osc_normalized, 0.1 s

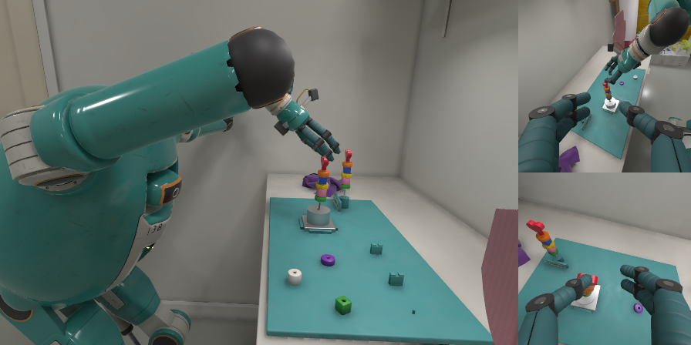R 521 84 223, 71 10 -69, 29 -94 17, 39, tips 0 -26 144, 12 30 147, -12 31 147. L 395 278 364, 51 -68 -52, -86 -46 -23, 40, tips 0 29 146, 12 -28 147, -12 -28 147. Base. Camera 441 -626 362, -11 96 -27, 99 12 2

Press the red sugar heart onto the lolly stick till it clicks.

[-0.006, -0.001, 0.034, 0.000, 0.000, 0.000, 0.22, 0.000, -0.010, 0.006, 0.000, 0.000, 0.000, 0.000, 0.000, 0.000, 0.000, 0.000, 0.000, 0.000, 0.000, 0.000, 0.37, 0.000, 0.000, 0.000, 0.000, 0.000, 0.000, 0.000, 0.000, 0.000, 0.000, 0.000, 0.000]
